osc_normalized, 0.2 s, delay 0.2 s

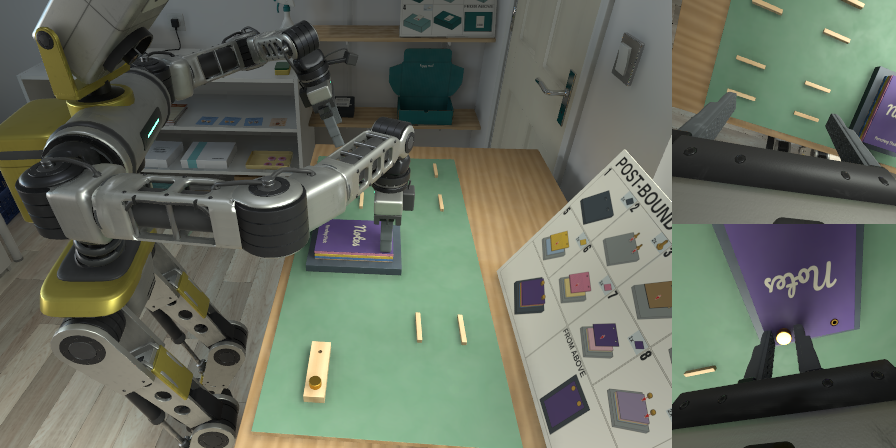R 517 -78 61, 0 0 -100, 16 99 0, 25. L 443 214 157, 34 0 -94, -2 -100 0, 110. Base. Camera 394 -793 615, 3 81 -58, 100 -5 -2

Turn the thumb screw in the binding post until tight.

[0.000, 0.000, 0.000, 0.000, 0.002, 0.509, 0.75, 0.000, 0.000, 0.000, 0.000, 0.000, 0.000, -1.00, 0.000, 0.000, 0.000]
